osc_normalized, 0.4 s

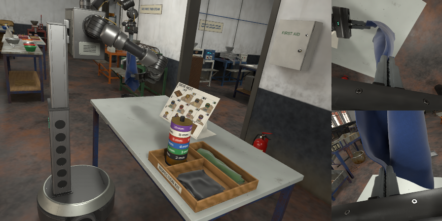R 428 111 264, -38 91 -17, 92 38 0, 2. L 425 203 502, 0 0 -100, -27 96 0, 3. Base. Camera -228 -1581 654, 47 81 -34, 88 -46 12

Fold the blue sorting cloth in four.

[0.027, -0.233, 0.140, -0.292, -0.129, -0.004, 0.92, -0.072, -0.039, -0.032, 0.002, 0.000, 0.067, 1.00, 0.000, 0.000, 0.000]
